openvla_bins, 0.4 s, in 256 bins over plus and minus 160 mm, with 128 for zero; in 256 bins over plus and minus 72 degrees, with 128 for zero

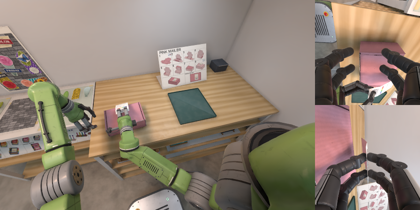R -196 37 711, -32 -55 77, -8 -80 -60, 0, tips 18 -6 146, 18 6 146, -18 6 146, -18 -6 146. L -348 90 654, 21 53 82, -37 -73 57, 50, tips 18 33 147, 18 -33 146, -18 -33 146, -18 33 147. Base. Head -19 50. Camera 1542, 0 -64 -76

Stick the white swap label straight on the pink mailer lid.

128 139 144 110 133 124 0 128 128 128 128 128 128 128 128 128 128 128 128 128 128 128 128 128 128 101 128 128 128 128 128 128 128 128 128 128 128 128 128 128 128 128 128
